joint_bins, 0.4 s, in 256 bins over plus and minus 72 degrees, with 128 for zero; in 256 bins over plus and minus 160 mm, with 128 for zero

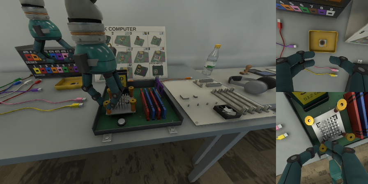R joints 96 26 -81 93 85 -82 -161, 411 49 72, 1 0 -100, -37 -93 0, 13, tips 0 -16 145, 12 14 146, -12 15 147. L joints 91 46 -70 52 -94 84 -62, 647 264 126, 9 1 -100, 6 -100 -1, 33, tips 0 26 130, 12 -24 131, -12 -25 131. Torso joints 467. Base. Head -8 33. Camera 196 -13 235, 83 -12 -54, -14 -99 0

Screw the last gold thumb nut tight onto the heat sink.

128 128 128 128 128 128 128 0 128 141 122 128 117 124 128 119 124 128 128 128 128 128 128 128 67 128 128 128 128 128 128 128 128 128 128 128 128 128 128 128
